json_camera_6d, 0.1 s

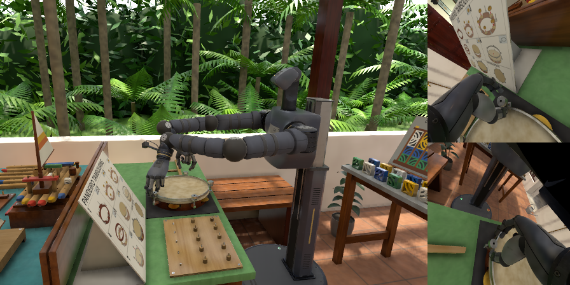R -141 122 1410, -4 97 26, 99 8 -15, 38, tips 15 20 124, 24 73 125, 6 73 125, -10 40 66, -22 39 59. L -247 203 1169, -5 96 26, 27 -24 93, 34, tips 15 -22 124, 24 -71 125, 6 -71 125, -10 -40 66, -21 -39 60. Base. Camera 581, 4 -96 -26
{"right": {"position": [-0.141, 0.122, 1.410], "rotation": [0.167, -0.248, 0.954, 0.985, 0.082, -0.151], "gripper": 0.038, "thumb": [0.015, 0.020, 0.124], "index": [0.024, 0.073, 0.125], "middle": [0.006, 0.073, 0.125], "ring": [-0.010, 0.040, 0.066], "little": [-0.022, 0.039, 0.059]}, "left": {"position": [-0.247, 0.203, 1.169], "rotation": [-0.961, -0.116, 0.252, 0.273, -0.239, 0.932], "gripper": 0.034, "thumb": [0.015, -0.022, 0.124], "index": [0.024, -0.071, 0.125], "middle": [0.006, -0.071, 0.125], "ring": [-0.010, -0.040, 0.066], "little": [-0.021, -0.039, 0.060]}, "base": [0.000, 0.000, 0.000]}

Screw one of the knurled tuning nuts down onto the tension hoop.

{"right": {"position": [-0.141, 0.122, 1.410], "rotation": [0.168, -0.248, 0.954, 0.985, 0.082, -0.152], "gripper": 0.038, "thumb": [0.015, 0.020, 0.124], "index": [0.024, 0.073, 0.125], "middle": [0.006, 0.074, 0.125], "ring": [-0.010, 0.040, 0.067], "little": [-0.021, 0.039, 0.059]}, "left": {"position": [-0.246, 0.204, 1.170], "rotation": [-0.998, -0.051, 0.038, 0.050, -0.258, 0.965], "gripper": 0.033, "thumb": [0.015, -0.023, 0.124], "index": [0.024, -0.071, 0.125], "middle": [0.006, -0.071, 0.125], "ring": [-0.010, -0.040, 0.066], "little": [-0.021, -0.039, 0.060]}, "base": [0.000, 0.000, 0.000]}
